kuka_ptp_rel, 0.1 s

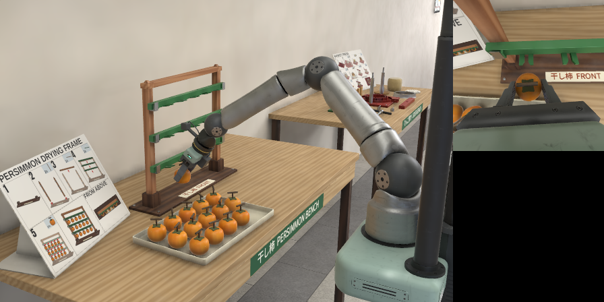R joints 34 51 43 88 -61 25 34, 745 -48 117, 57 5 -82, 7 -100 -1, 52. Torso joints 502. Base. Camera -226 1328 714, 48 -83 -29, -86 -50 0

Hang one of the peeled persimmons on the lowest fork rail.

PTP_REL {A1 -1.13, A2 0.48, A3 -0.78, A4 -1.22, A5 0.03, A6 0.53, A7 1.28}
GRIP(50.7)
